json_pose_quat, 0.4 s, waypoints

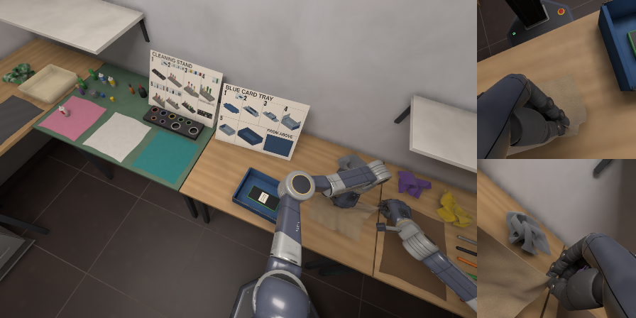R 562 -151 134, 31 2 -95, 95 11 31, 0, tips 16 48 121, 22 56 125, 5 49 123, -12 49 122, -27 51 109. L 547 56 132, 44 26 -86, 87 10 48, 0, tips 12 -44 125, 22 -48 125, 3 -51 128, -13 -47 122, -28 -49 109. Base. Camera 61 334 1004, 48 15 -86, 37 -93 5
{"right": {"position": [0.562, -0.151, 0.134], "rotation": [0.110, 0.657, 0.737, 0.110], "gripper": 0.000, "thumb": [0.016, 0.048, 0.121], "index": [0.022, 0.056, 0.125], "middle": [0.005, 0.049, 0.123], "ring": [-0.012, 0.049, 0.122], "little": [-0.027, 0.051, 0.109]}, "left": {"position": [0.547, 0.056, 0.132], "rotation": [0.089, 0.620, 0.738, 0.253], "gripper": 0.000, "thumb": [0.012, -0.044, 0.125], "index": [0.022, -0.048, 0.125], "middle": [0.003, -0.051, 0.128], "ring": [-0.013, -0.047, 0.122], "little": [-0.028, -0.049, 0.109]}, "base": [0.000, 0.000, 0.000]}

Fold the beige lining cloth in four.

{"right": {"position": [0.573, -0.151, 0.126], "rotation": [0.111, 0.657, 0.737, 0.111], "thumb": [0.017, 0.057, 0.117], "index": [0.020, 0.044, 0.121], "middle": [0.005, 0.048, 0.123], "ring": [-0.012, 0.050, 0.122], "little": [-0.028, 0.052, 0.109]}, "left": {"position": [0.557, 0.058, 0.126], "rotation": [0.094, 0.619, 0.738, 0.252], "thumb": [0.017, -0.067, 0.116], "index": [0.020, -0.036, 0.119], "middle": [0.004, -0.042, 0.122]}}
